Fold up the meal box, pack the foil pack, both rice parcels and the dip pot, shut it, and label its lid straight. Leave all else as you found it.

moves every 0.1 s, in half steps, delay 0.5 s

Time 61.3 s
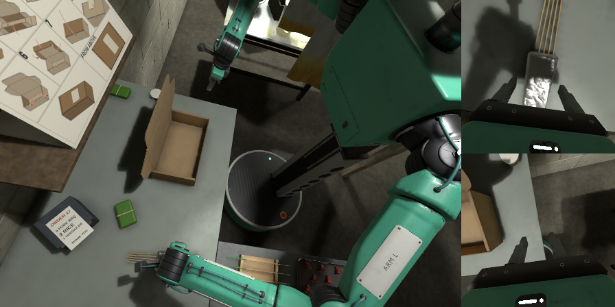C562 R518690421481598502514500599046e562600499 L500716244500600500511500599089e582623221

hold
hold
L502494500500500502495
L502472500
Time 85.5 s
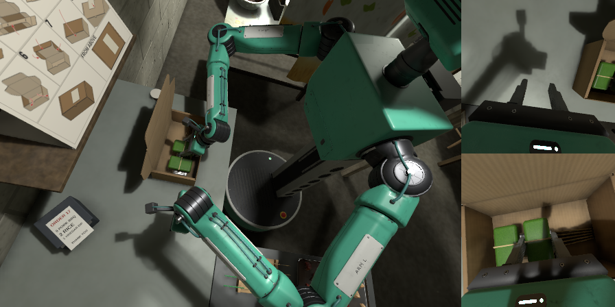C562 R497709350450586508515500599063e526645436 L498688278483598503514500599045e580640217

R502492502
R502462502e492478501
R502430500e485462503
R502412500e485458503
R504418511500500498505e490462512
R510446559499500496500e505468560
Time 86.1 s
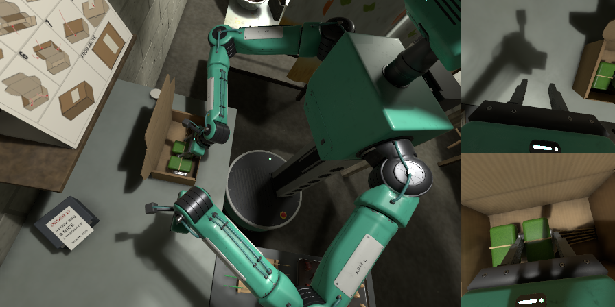C562 R497710350450587508515500599065e526645437 L498688278483598503514500599045e579640217

R517480611499500492506
R522496638498500489500
R523500642498500489505e557480634
R524500638500500490500e566474630
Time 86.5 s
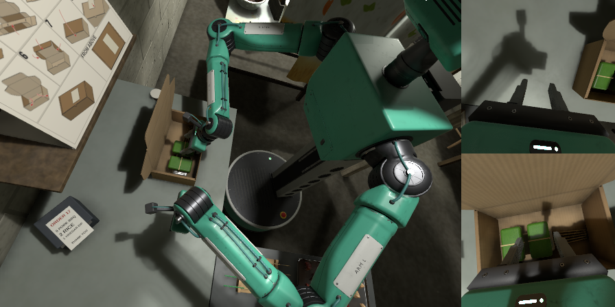C562 R497696350451587507515500599065e523637438 L498688278483599503514500599045e579640217

R524498636500502490505e577470626
R524498636500502490500e586468617
R522498636500500490504e594464609
R515498631498500487500e595464592
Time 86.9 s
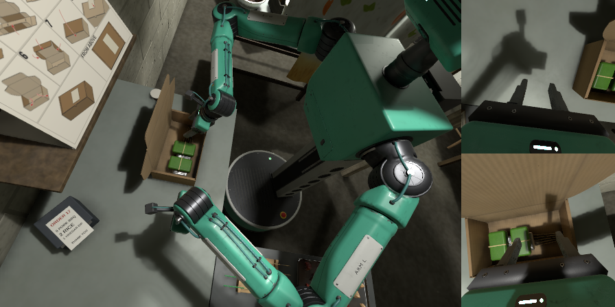C562 R500691372456589506514500599079e532632465 L498688278483598503514500599045e579640217

R501498618498500489500e586468573
R466498589500500490500e548474539
R427498558500500490500
R391498531500502490500
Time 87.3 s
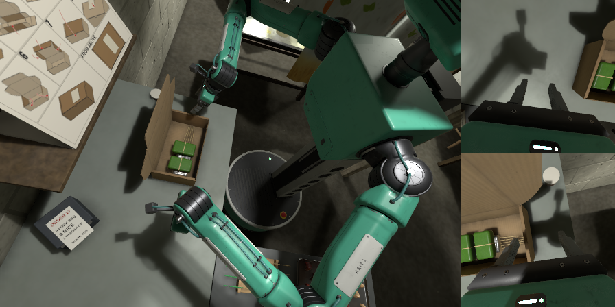C562 R505691402462592506515500599088e551625491 L498688278483598503514500599045e579640217

R374500514500502490500
R374504501500500490500
R382512491497500491500e427512434
R401536464499500492500e420522416
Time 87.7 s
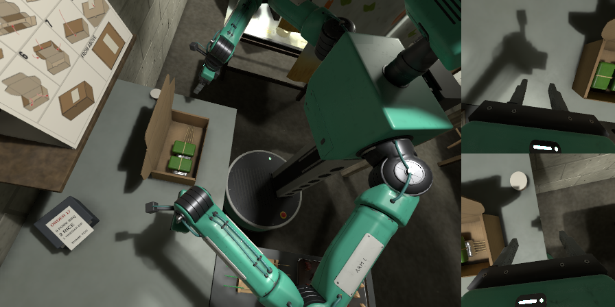C562 R501691425470595504514500599088e562620501 L498688278483598502514500599045e579640218

R425556442499500492500e423530409
R460544452e453526437
R487514479
hold
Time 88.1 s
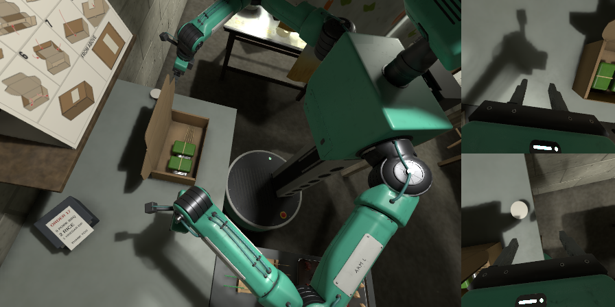C562 R475692428478598504515500599088e549622490 L498688278483599502514500599045e579640218

hold
hold
hold
R500500498
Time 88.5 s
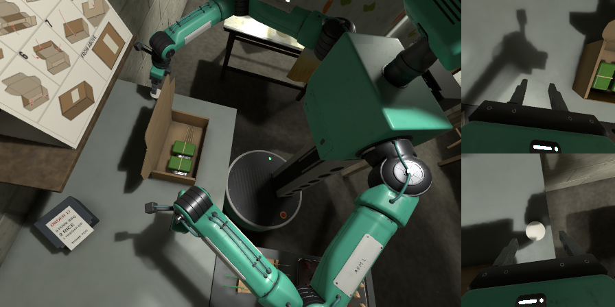C562 R461701419483599503515500599088e539626478 L497688278483599503514500599045e579639218

hold
hold
R498526498500500500494
R495554495500500500493
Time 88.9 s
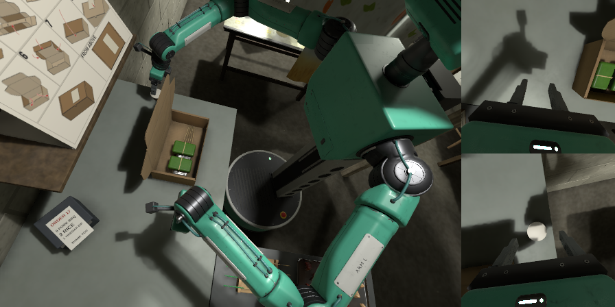C562 R461701419483598503515500599088e539626478 L498688278483599502514500599045e580640218

R497560495
R498546498
R502538500
R504534501
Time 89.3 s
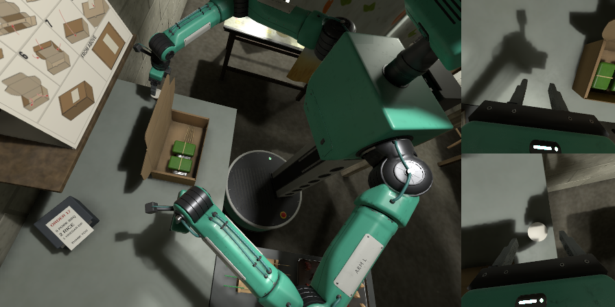C562 R461701419483598503515500599086e539627477 L498688278483598502514500599045e580639217

R502520500
hold
R502498498
R502498498500500500470
